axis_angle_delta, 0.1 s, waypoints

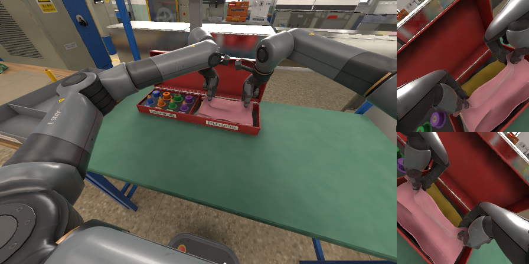R 644 -58 97, -26 -4 -97, 96 11 -26, 0, tips 16 42 122, 24 53 124, 6 52 123, -14 43 57. L 657 96 100, -27 0 -96, -95 19 26, 0, tips 16 -40 124, 24 -51 125, 6 -51 124, -14 -43 56. Base. Head 14 46. Camera 128 20 418, 68 17 -72, 25 -97 0

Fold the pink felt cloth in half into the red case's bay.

right position: 3.5 -0.1 -2.0; rotation: -0.09 1.00 -0.01 3.0; thumb: 0.6 3.3 -1.9; index: -0.2 -2.0 -1.0; middle: 0.0 -1.6 -1.0; ring: 0.0 0.0 0.0
left position: 3.7 -0.1 -2.0; rotation: 0.20 0.98 0.07 2.9; thumb: 0.7 -4.2 -2.4; index: -0.2 2.3 -1.1; middle: 0.0 1.7 -1.1; ring: 0.0 0.0 0.0
base: 0.0 0.0 0.0
head: 0.4 -0.3
